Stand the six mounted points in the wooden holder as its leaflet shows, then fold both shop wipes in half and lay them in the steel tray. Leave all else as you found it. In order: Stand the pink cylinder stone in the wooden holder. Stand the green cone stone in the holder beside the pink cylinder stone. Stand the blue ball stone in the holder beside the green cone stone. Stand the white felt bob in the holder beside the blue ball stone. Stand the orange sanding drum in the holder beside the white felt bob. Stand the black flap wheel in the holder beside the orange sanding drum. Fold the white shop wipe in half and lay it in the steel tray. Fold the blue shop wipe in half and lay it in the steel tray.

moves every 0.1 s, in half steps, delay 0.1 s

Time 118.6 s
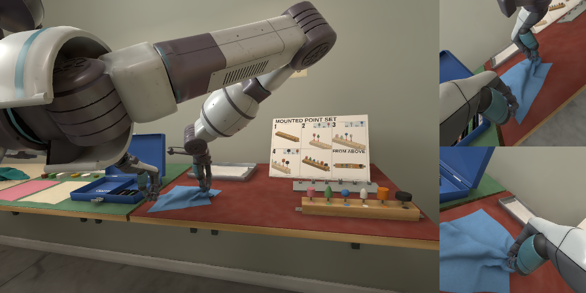C512 R476587480500600500518500598000t521542653i528560654m506558653e551468400 L425585462500600500454500411000t520444650i531434654m505435653e303524476

L512502541t500536501i499470500m500469500e503488503
L513502543t500521499i499483498m501484497e503486503
L513502543t500509499e503490503
L514502542t500503500i499498499m501498499
L514502542m501499500
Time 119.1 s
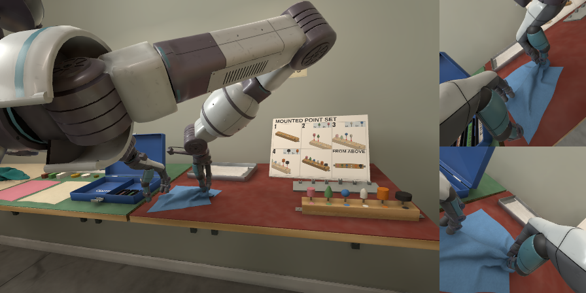C512 R476587480500600500518500598000t521542653i528560654m506558653e551468400 L429586474500600500454500411073t520489652i531395655m505396654e304522477

L513502543
L512502541t501499501i500501500m500501500
L511502534i500501500e505492502
L508500526
L503500512
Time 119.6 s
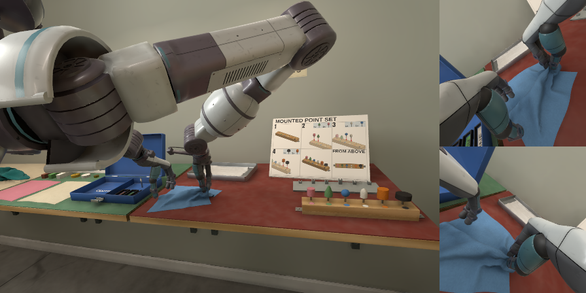C512 R476587480500600500518500598000t521542653i528560654m506558653e551468400 L432586483500600499454499411073t521489653i530395655m506396654e305521478

L500502504
hold
hold
hold
L503506512
L504516524
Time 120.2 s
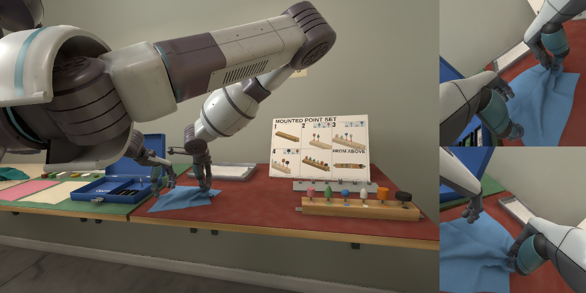C512 R476587480500600500518500598000t521542653i528560654m506558653e551468400 L433586485500600500454500411072t521489654i530396655m505396654e306521478

L504526520
L502534510
L501532503e503514499
L499526502
L500514500
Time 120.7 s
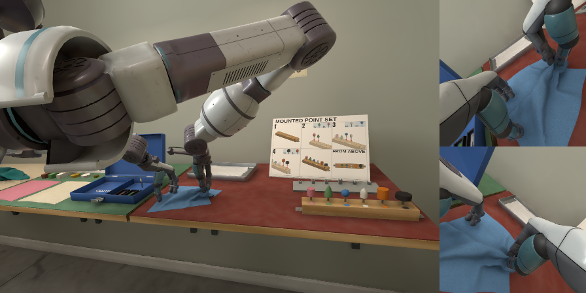C512 R476587480500600500518500598000t521542653i528560654m506558653e551468400 L434594489500600500454500411072t521489654i530396655m505396654e306524477

hold
Lm501499501
L500508500
hold
L500504500
L500502500500500500500t500499499m500498500
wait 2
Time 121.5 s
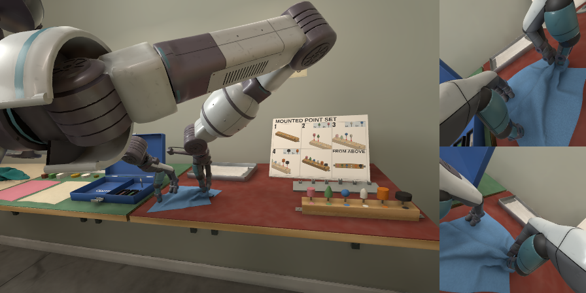C512 R476587480500600500518500598000t521542653i528560654m506558653e551468400 L434594489500600501455501411072t521489654i530396655m506397654e306525477

L500500500m500498501
hold
Lt500497501i500501500m500501501
Lt500494501i500505500m500505500
Lm500505500
Lt500496500i500505500m500505500
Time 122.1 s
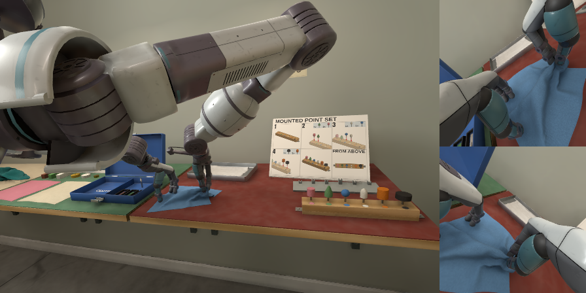C512 R476587480500600500518500598000t521542653i528560654m506558653e551468400 L434594489500600501455501411068t521486653i530397655m506397655e306525477

Lt500496500i500505500m500505500
Li500505500m500505500
Lt500496500i500505500m500506500
Lt500496500i500505500m500505500
Lt500495500i500506500m500506500
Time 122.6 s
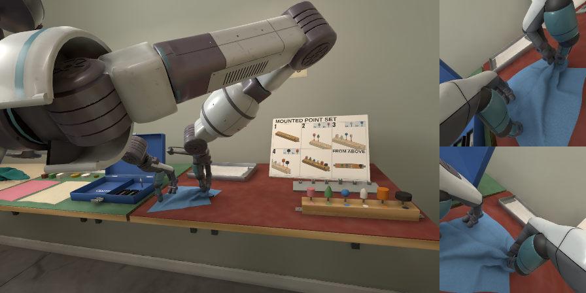C512 R476587480500600500518500598000t521542653i528560654m506558653e551468400 L434594489500600500455500411056t521482654i530406655m506405655e306525477

Lt500495500i500506500m500506500
Lt500495500i500506500m500506500
Lt500494500i500506500m500506500
Lt500494500i500506500m500506500
Lt500493500i500506500m500506500
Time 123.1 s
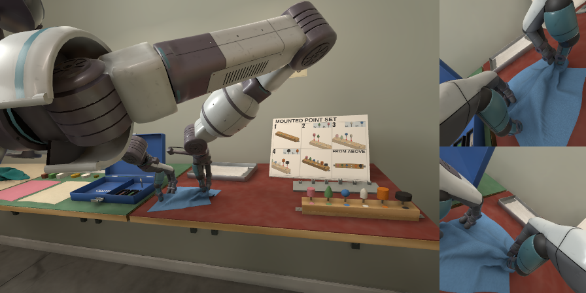C512 R476587480500600500518500598000t521542653i528560654m506558653e551468400 L434594489500600500455500411045t521479654i530414655m506413655e306525477

Lt500492500i500506500m500506500
Lt500491499i500506499m500506499
Lt500491499i500506500m500506500
Lt500491499i500506500m500505500
Lm500505500
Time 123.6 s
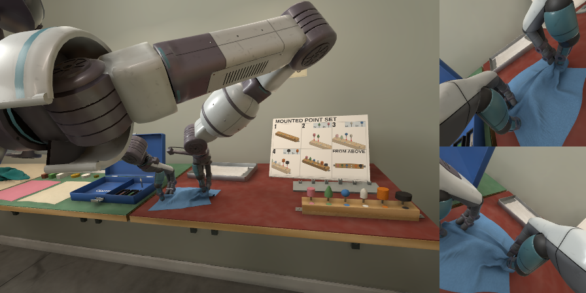C512 R476587480500600500518500598000t521542653i528560654m506558653e551468400 L434594489500600500455500411027t521471654i530424655m506423655e306525477

Lt500493500i500506500m500506500
Lt500494500i500506500m500506500
Lt501493500i500506500m500505500
Lt501492499i500507499m500506499
Lt500492499i500507499m500506499
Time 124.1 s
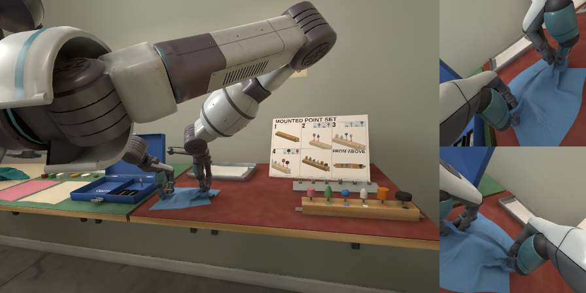C512 R476587480500600500518500598000t521542653i528560654m506558653e551468400 L434594489500600500455500411013t521465654i530431655m506431655e306525477

Lt500497499i500507499m500505500
Lm500504500
Lt500496499i500501500m500499500
Lt501487497i499505498m500502498
Lt502477494i499511495m500505497
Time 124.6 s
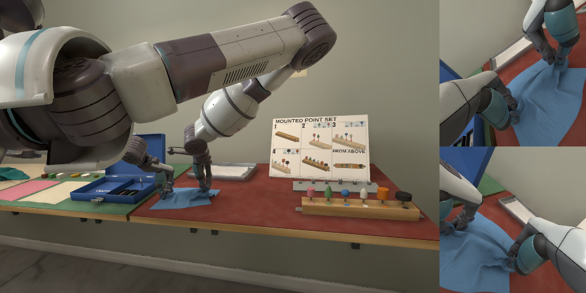C512 R476587480500600500518500598000t521542653i528560654m506558653e551468400 L434594489500600500455501411005t521462653i530438655m506436655e306525477

Lt503472491i499515493m501508496
Li499516493m501507497
Lt502475491m501506497
Lm500506497
Li501518492m500507497
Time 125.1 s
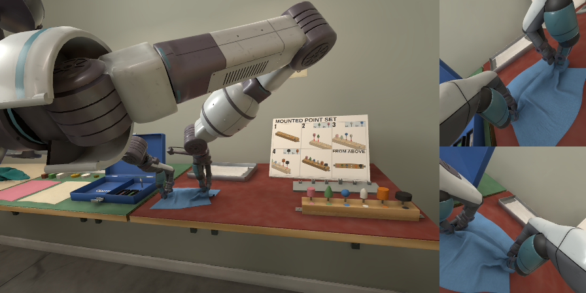C512 R476587480500600500518500598000t521542653i528560654m506558653e551468400 L434594489500600501455501411000t521456653i528437655m507439653e306525477

hold
Lt503475491i500519492
hold
hold
Lt502475491i493515494m500507497
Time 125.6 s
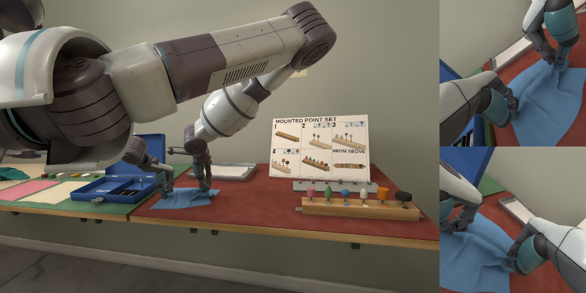C512 R476587480500600500518500598000t521542653i528560654m506558653e551468400 L434594489500600500455501411000t522455653i536440654m506440653e306525477

hold
L500496500i493515493
R500498500 L500490500t504474490i496518492
R502486501500502500500 L497474501m502507497
R503472499500504500500 L497454501500498500500e499472506
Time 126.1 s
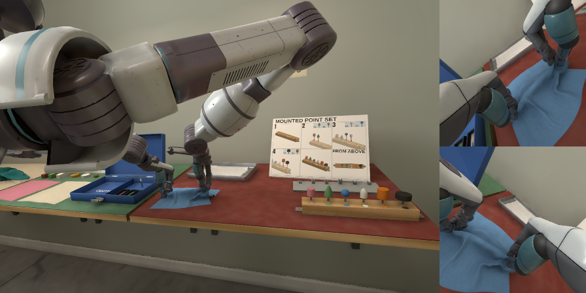C512 R476587480500600500518500598000t521542653i528560654m506558653e551468400 L434592489500600500455501411000t520454653i531438655m505440654e306524477

R503460499500504500500 L497438501500494500500m501508496e500462509
R503458497500506500500 L496432498499494502500e503460508
R505464498 L497440501499496502500e501468507
R503474499500504500500 L497456501499496502500e502476505
R502488501 L499478502e500488504
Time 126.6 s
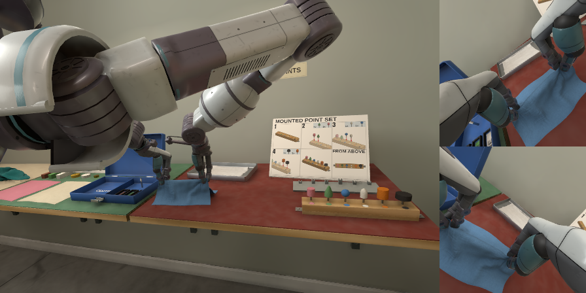C512 R477578480500600501522499598000t521542653i528560654m506558653e552464395 L433578489500600500458501409000t520455653i532439655m505440654e306516479

R501492503 Le501492503
L500502500
hold
hold
hold
R500486500 L500486500
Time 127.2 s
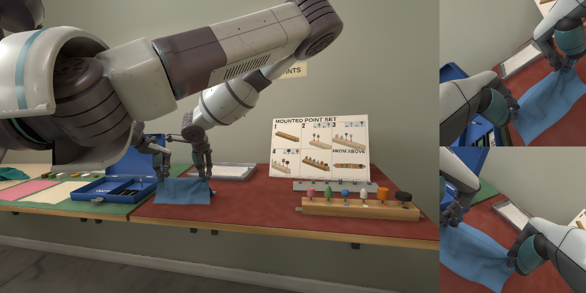C512 R477576480500600500523500597000t521542653i528560654m506558653e552463394 L433575489500600500459500409000t520455653i532439655m505440654e307514480

R500466500 L500466500
R500438500 L500438500
R502420501 L503418503e501452507
R515420520500502500500 L516420527500502500500e513448510
R532436541498504499500 L534436555500504500500e530458511
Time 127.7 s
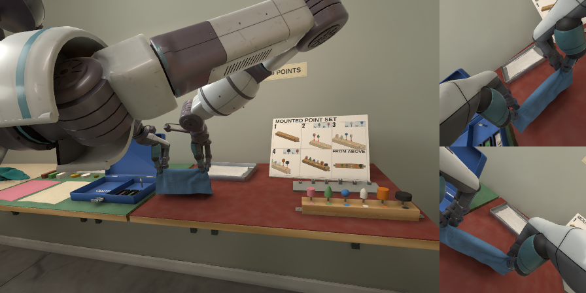C512 R477564480500600501523499597000t521542653i528560654m506558653e552459388 L433563489500600500459500409000t520455653i532439655m505440654e307508481

R545464560498506499500 L551466580498506499500e541478512
R554482575500508500500 L563484597500506500500e551488512
R557498579500508500500 L565498602500506500500e558498513
R556500576500508500500 L564500600501508498500e560500512
R553506572500508500500 L560506595503506499500e559504509
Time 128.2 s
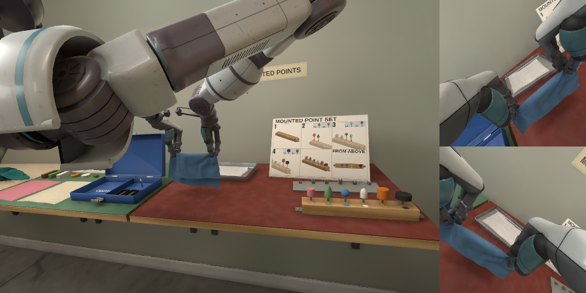C512 R488555493500600500528500596000t521542653i528560654m506558653e550453389 L445554507499600499455499411000t520455653i532439655m505440654e318502484

R549506571503508499500 L555510591503506499500e558506507
R544516568 L548518583e556512503
R538528566502504501500 L540530576503502499500e548518502
R531536562 L535538569503502497500e546520501
R526544558 L529546562
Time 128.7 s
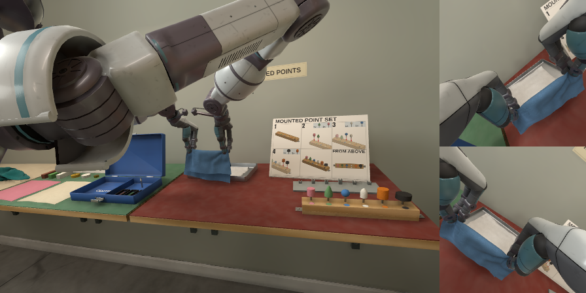C512 R502558514500600500534500594000t521542653i528560654m506558653e546452399 L461557532499600499450499413000t520455653i532439655m505440654e335503485

R524542557 L524544557
R523546555 L523548555
R523546555 L525548555
R525546555 L525548555e553522495
R524546557 L527548556e556518493
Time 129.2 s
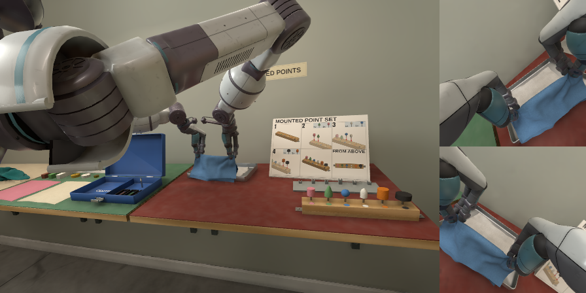C512 R510570529500600500534501594000t521542653i528560654m506558653e540457413 L469568548500600499450499414000t520455653i532439655m505440654e347510484

R525546555 L524548557
R525546555 L524548557
R525546555 L524548557
R524544557 L525546555
R522542554 L524546553
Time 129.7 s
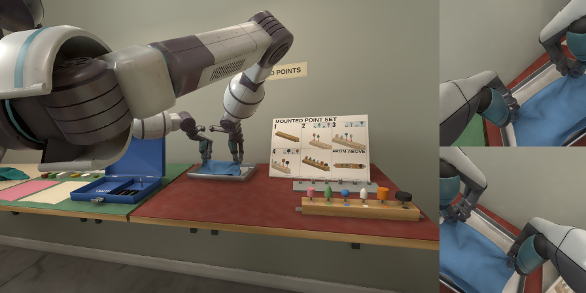C512 R517582544500600500534501594000t521542653i528560654m506558653e534464426 L476580563500600499450499414000t520455653i532439655m505440654e364515481

R519536544 L519538544
R515526531 L516528533
R506512516 L508516517
L503506503502500501500
hold
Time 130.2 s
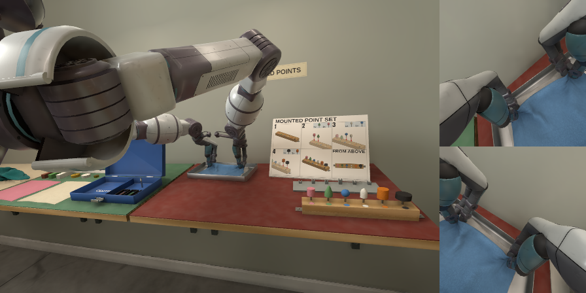C512 R522590554500600500534500594000t521542653i528560654m506558653e528471435 L481588573500600499450499414000t520455653i532439655m505440654e383519474

hold
hold
R502502501
hold
L500502500
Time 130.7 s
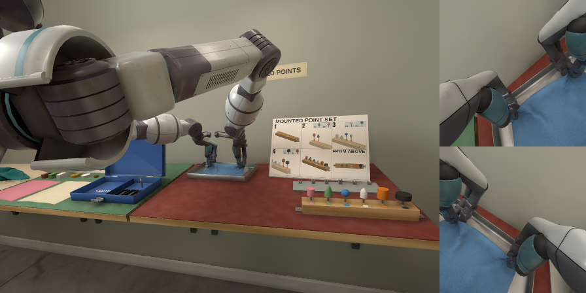C512 R521590554500600500534500594000t521542653i528560654m506558653e528471435 L480588573500600500450500414000t520455653i532439655m505440654e383519474

hold
hold
hold
Rt503521493i501488495m500498498 L500498500t504478492i497513494m501503497
R501498498t502502498i502508501m499512501 Lt502498498i499491502m501488501
R499496497t501481501i502527502m499537504 L500496500t501521501i499471502m500472503
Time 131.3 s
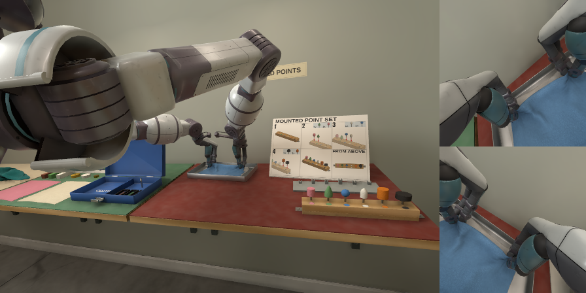C512 R522590554500600500534500594000t521543653i529560654m506559653e528471435 L481589573500600500450500414000t520454653i531438655m505439654e383519474

R499494497t500473501i500539502m500538502 L498496499t501530501i500468500m501469501
Ri500528500 L499494497t500528501i499474499
R500496500t500488500i500516498 Lt500514500i499485498m501486499
R500496500m500503499 L501496498m500492499
R500494500 L500496500
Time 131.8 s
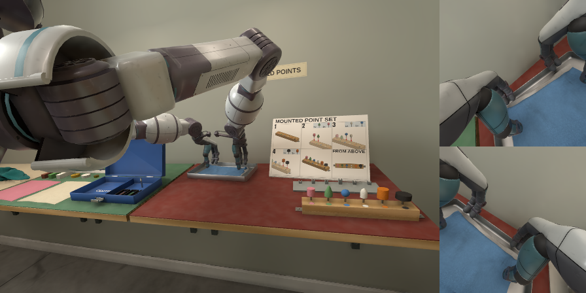C512 R521589554500600500534500594058t521518653i530596655m506597655e529471434 L480587573500600500450500414056t521482653i530405655m506407655e382519475

Ri500501500 L500496500
R499494497 L499496497m500499500
R499494497 L499494497
R499488497 L498488499t500499500
R498468495 L498468495e479480512
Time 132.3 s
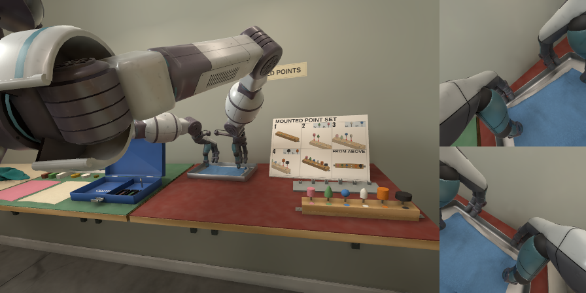C512 R521587553500600500534500594061t522517653i530598654m506598654e529470434 L480586573500600500450500414061t521483653i530402655m506402654e381518475

R496444489 L496444489e465468519
R491422481 L489422482e451460521
R488414468 L483414470500498500500e441458524
R483418446498502499500 L471416452500496500500e416460525
R478430424498506499500 L459430431498496499500e399466524
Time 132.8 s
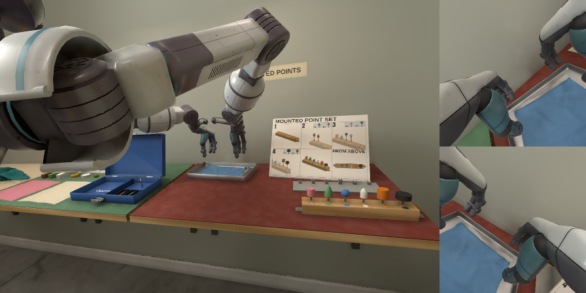C512 R519570548500600501535499594061t522517653i530598654m506598654e532461426 L477569568500600501451501413060t521482653i530402655m506402654e370510480

R473438404500506500500 L447440414498494499500e390468520
R469446394500506500500 L442446405497494501500e393470513
R469458389497508501500 L442458401497494501500e402478508
R471462399497508501500 L447464410497492501500e418480502
R479474425 L459474435e441484499
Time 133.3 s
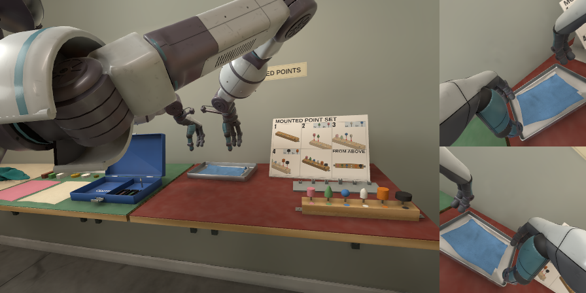C512 R511555522500600502541499591061t522517653i530598654m506598654e542450405 L463554545501600502456502410060t521482653i530402655m506402654e342502485

R486484454496502500500 L474484460
R494498480496502500500 L489498482495498502500
R499500497
hold
L500500500
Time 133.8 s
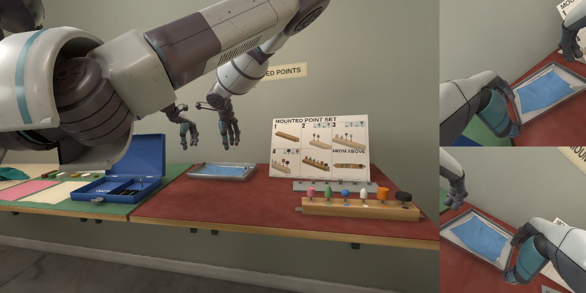C512 R508552514500600500542500591061t522517653i530598654m506598654e546449396 L458551537500600500458500409060t521482653i530402655m506402654e333500485

hold
hold
L500498500
R500500500 L500498500
hold
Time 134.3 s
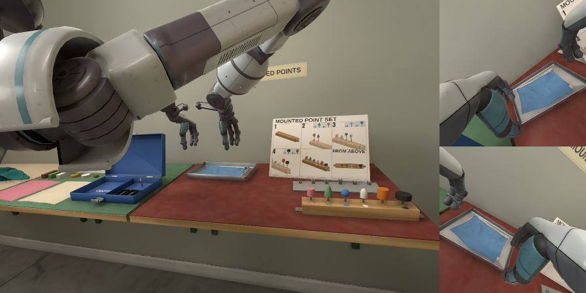C512 R508552513500600500542500591061t522517653i530598654m506598654e546449396 L458551537500600500458500409060t521482653i530402655m506402654e333500485

hold
hold
hold
hold
L500500500
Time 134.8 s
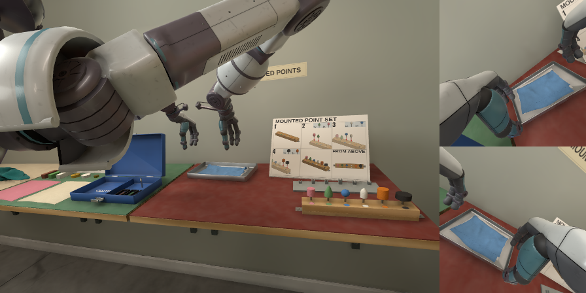C512 R508552513500600500542500591061t522517653i530598654m506598654e546449396 L458551537500600500458500409060t521482653i530402655m506402654e333500485

hold
hold
hold
hold
hold
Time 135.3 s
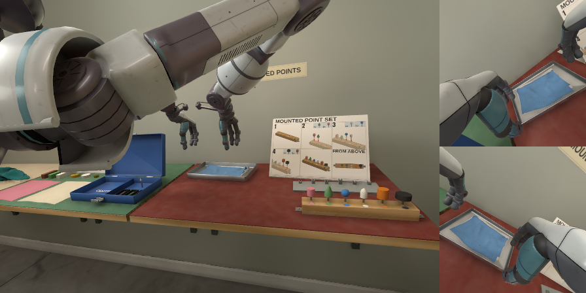C512 R508552513500600500542500591061t522517653i530598654m506598654e546449396 L458551537500600500458500409060t521482653i530402655m506402654e333500485

done
